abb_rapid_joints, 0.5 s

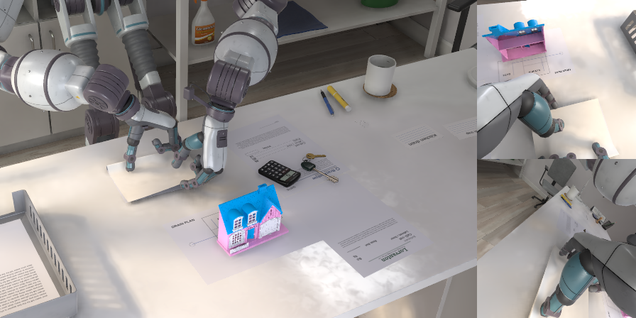R joints 67 39 -37 93 79 -75 -59, 738 -182 17, 13 -1 -99, 6 100 0, 84, tips 21 -12 151, 22 130 153, 8 55 93. L joints 94 5 -64 56 66 -78 60, 844 -166 44, -51 -42 -75, -81 -5 59, 15, tips 21 -35 153, 22 -86 155, 9 -54 92. Torso joints 408. Camera 2104 -781 1106, -69 42 -59, 49 87 5
T_ROB_R: MoveAbsJ [66.9,39.2,-37.5,92.8,78.7,-75.3,-59.2], vmax, fine, tool0;
T_ROB_R: g_MoveTo 83.6;
T_ROB_R: Set_thumb [21.5,-11.6,151.1];
T_ROB_R: Set_index [21.9,130.4,152.5];
T_ROB_R: Set_middle [8.4,54.5,92.9];
T_ROB_L: MoveAbsJ [93.8,5.2,-63.6,55.7,65.8,-77.9,60.0], vmax, fine, tool0;
T_ROB_L: g_MoveTo 14.6;
T_ROB_L: Set_thumb [21.2,-35.3,153.3];
T_ROB_L: Set_index [22.5,-86.2,155.2];
T_ROB_L: Set_middle [8.9,-54.5,91.7];
Set_torso [407.7];

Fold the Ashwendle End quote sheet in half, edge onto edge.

T_ROB_R: MoveAbsJ [66.8,39.1,-37.5,92.5,78.8,-75.3,-59.5], vmax, fine, tool0;
T_ROB_R: g_MoveTo 79.0;
T_ROB_R: Set_thumb [22.0,-8.8,152.0];
T_ROB_R: Set_index [21.8,127.3,153.5];
T_ROB_R: Set_middle [8.4,54.5,93.0];
T_ROB_L: MoveAbsJ [93.7,15.1,-62.1,67.5,63.2,-77.0,67.0], vmax, fine, tool0;
T_ROB_L: g_MoveTo 12.0;
T_ROB_L: Set_thumb [21.1,-35.5,153.3];
T_ROB_L: Set_index [22.6,-80.9,155.1];
T_ROB_L: Set_middle [8.9,-54.5,92.4];
